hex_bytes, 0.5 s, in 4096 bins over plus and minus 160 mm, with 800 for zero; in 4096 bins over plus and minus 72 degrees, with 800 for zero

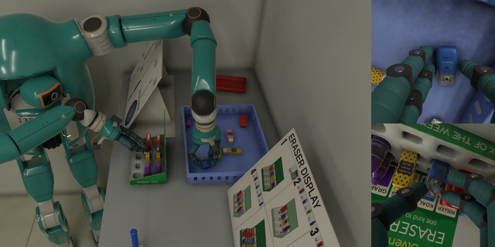R -139 799 816, 76 65 0, -27 32 91, 19, tips 0 -15 145, 12 24 147, -12 19 145. L 91 828 793, 13 99 2, -96 14 -24, 28, tips 0 38 144, 12 -9 155, -12 -5 155. Base. Camera 862, 1 65 76, 100 -2 0

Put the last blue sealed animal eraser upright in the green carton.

7D07E389C79B8ED7F6F6C80080080080080080080080080080580C864800800800C74800800800800800800800800800800800800
